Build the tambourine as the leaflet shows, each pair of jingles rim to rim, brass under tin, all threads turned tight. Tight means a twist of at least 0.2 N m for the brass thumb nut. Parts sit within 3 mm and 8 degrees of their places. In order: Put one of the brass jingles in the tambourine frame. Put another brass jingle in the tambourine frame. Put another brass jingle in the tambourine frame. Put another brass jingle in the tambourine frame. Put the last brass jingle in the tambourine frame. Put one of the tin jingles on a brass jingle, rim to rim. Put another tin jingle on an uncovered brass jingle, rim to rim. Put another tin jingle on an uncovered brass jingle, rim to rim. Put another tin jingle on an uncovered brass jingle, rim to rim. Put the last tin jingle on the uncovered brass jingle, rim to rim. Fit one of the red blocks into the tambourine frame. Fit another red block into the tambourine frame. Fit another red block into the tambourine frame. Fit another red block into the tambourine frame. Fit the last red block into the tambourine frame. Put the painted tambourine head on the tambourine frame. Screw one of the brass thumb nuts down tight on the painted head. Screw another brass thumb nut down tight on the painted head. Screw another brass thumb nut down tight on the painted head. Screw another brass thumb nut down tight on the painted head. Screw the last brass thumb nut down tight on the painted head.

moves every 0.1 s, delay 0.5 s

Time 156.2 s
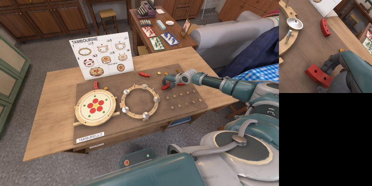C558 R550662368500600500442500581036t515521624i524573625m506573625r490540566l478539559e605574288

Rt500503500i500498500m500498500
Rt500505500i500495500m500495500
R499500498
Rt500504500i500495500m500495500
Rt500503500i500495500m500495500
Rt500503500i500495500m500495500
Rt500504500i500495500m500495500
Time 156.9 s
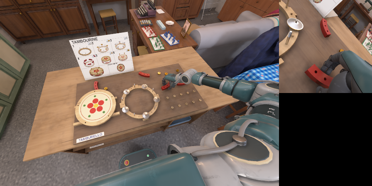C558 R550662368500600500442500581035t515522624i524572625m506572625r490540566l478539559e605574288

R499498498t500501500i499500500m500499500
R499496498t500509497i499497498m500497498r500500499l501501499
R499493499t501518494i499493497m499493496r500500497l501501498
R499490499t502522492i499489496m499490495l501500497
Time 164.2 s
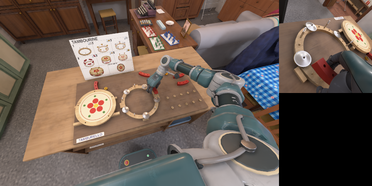C558 R522658354501600499420500440035t515522624i524572625m506572625r490540564l478540557e581584308

R497490500498508493500l501499501
R498492499499506495500
R499497498499503497500
hold
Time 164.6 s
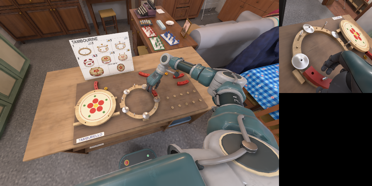C558 R522654354505600497418502443037t515521624i524573625m506573625r490540567l478540558e581582309

hold
hold
R504489500500506501500
R511481503501514501500
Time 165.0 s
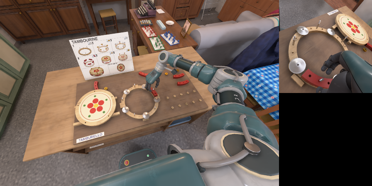C558 R522651354514599493413509452037t515521624i524573625m506573625r490540566l479539560e581580310

R530480509502527502500
R547487514503539502500
R561494518503546502500e544482464
R563497519504547502500
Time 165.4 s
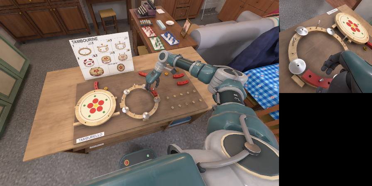C558 R522650354514599492412509454037t515521624i524573625m506573625r490540566l479539560e582580309

R563499520504546502500
R563499520505546501500
R564499520505547500500
R562501519505546499500
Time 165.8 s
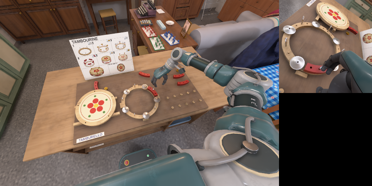C558 R535644359509599491401508492037t515521624i524573625m506573625r490540566l479539560e592576302

R554507516504544498500
R545515513504542498500
R529520508503534498500
R514523503502524498500
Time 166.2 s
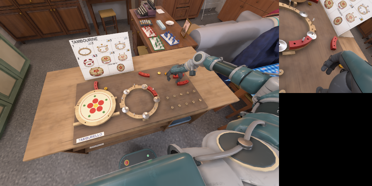C558 R560644368501600493416504554037t515521624i524573625m506573625r490540566l479539560e606569289

R502518500501513498500
hold
hold
hold
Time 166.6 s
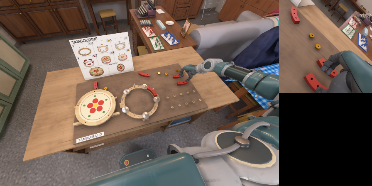C558 R581647375499600499461501592037t515521624i524573625m506573625r490540566l479539560e611564282

hold
R499506498
R499512498
R499518498e495506507
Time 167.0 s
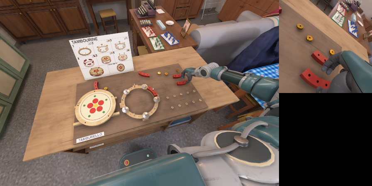C558 R583653376501600500476500597037t515521624i524573625m506573625r490540566l479539560e610566282

R499518498
R498514499
R498510498
hold
R499501498
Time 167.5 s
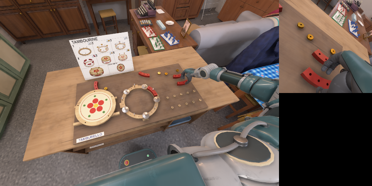C558 R583656375501600500476500597037t515521624i524573625m506573625r490540566l479539560e610567283

hold
hold
hold
hold
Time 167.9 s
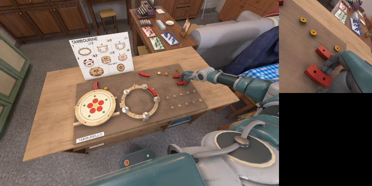C558 R583661375501600500476500597037t515521624i524573625m506573625r490540566l479539560e608569285

hold
R498499498
hold
hold
R498498498
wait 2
Rt500504500i500495500m500495500
R499499498501501500500
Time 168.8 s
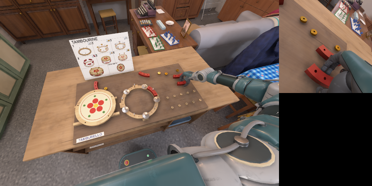C558 R583662375501600500476500597037t515521624i524573625m506573625r490540566l479539560e608569285

Rt500504500i500495500m500495500
R498500498500500500500t500503500i500495500m500495500
Rt500503500i500495500m500495500
R498499499t500503500i500495500m500495500
Rt500504500i500495500m500495500
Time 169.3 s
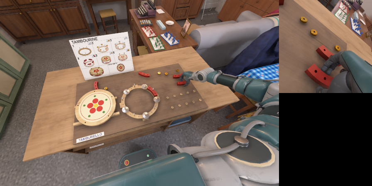C558 R583662375501600500476500597035t515522624i524572625m506572625r490540566l479539560e608569285

R499498498t500503499i500498499m500498499
R499494498t501512497i499495498m500495497r500500498l500500498
R499487498t502520494i498492497m499492496r500500497l500500497
R498474498500498500500t502522493i498490497m499490496r500500497l501500497
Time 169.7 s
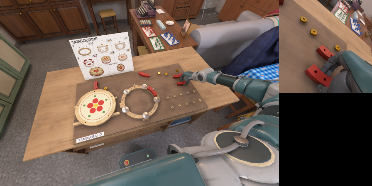C558 R583662375501600500477500597023t515526624i524565625m506565625r490540566l479539560e608569285

R496464496500495500500t502522493i498489497m499489496r500500497l501501497
R485458486500491500500r500500497
R471461473500488500500r500500497l500500498
R458474461500486500500i499489496r500500497l500500498
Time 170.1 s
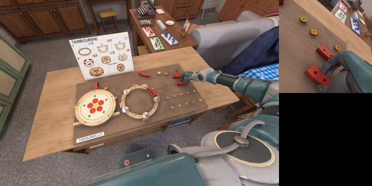C558 R583661375501600500477500597020t515528624i524562625m506562625r490540565l479539559e609568284

R450489454500485500500
R446499450500484500500t501522493r500501497l500501498
R446501450499485501500
R446500450499485501500
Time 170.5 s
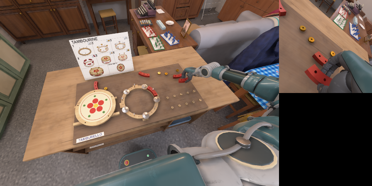C558 R581649373501600500471500596018t515528624i523562625m506562625r490540562l479540555e612563280

R446500451499485500500r499501499l500501499
R446500451500485500500
R447501451500485500500
R449501452500485501500r500501499
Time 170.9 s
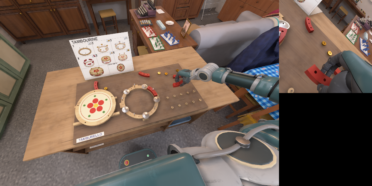C558 R564642357501600501452500588018t515528624i524562625m506562625r491540559l479540553e615557274

R453502456499485500500
R465505467499489500500
R477508479500493500500
R489507490
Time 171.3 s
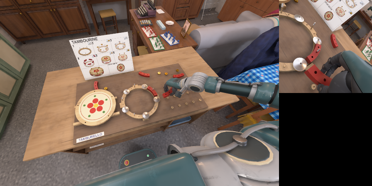C558 R540643336501600501433500574018t515528624i524562625m506562625r490541557l478542551e615558274

hold
hold
hold
hold
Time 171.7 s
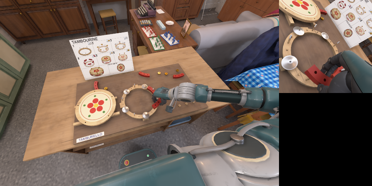C558 R525644322501600501422500562018t515528624i524562625m506562625r490542556l478542551e614563277

R500500499500499500500
R500500500
hold
hold
hold
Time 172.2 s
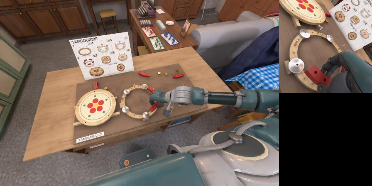C558 R522645319500600501420500560018t515528624i524562625m506562625r490542556l478542551e613565278

R498500499499498501500
R496501500499496501500e498498504
R497502500
hold
R499501498
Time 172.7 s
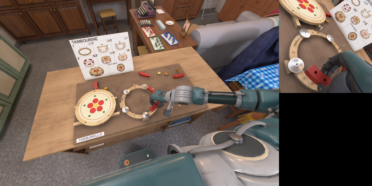C558 R522646320500600501420500560018t515528624i524562625m506562625r490542556l478542551e613565278

R499501498
R499503499
R500505499
R499506499
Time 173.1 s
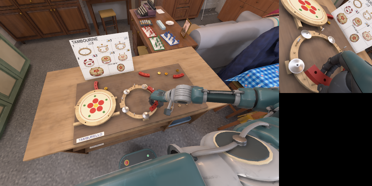C558 R522646320500600500418500557018t515528624i524562625m506562625r490542556l478542551e612565279

R499506498
hold
hold
hold
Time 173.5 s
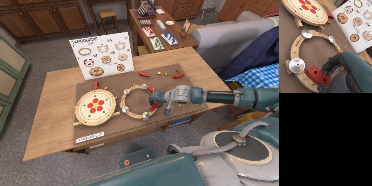C558 R522647320499600500418499557018t515528624i524561625m506562625r490542556l478542551e612565280

R499502499
R499504499
R499506499
R499505499
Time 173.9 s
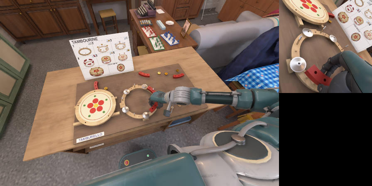C558 R522649320500600500418500557018t515528624i524561625m506562625r490542556l478542551e612566280

hold
R499501499
hold
hold
hold
